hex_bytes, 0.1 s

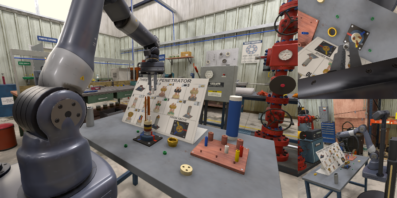R 18 64 646, 2 94 -34, -100 1 -3, 12. Base. Camera 319, 0 18 98, 100 1 0

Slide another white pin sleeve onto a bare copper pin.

7EF827805800800800E9A800800800
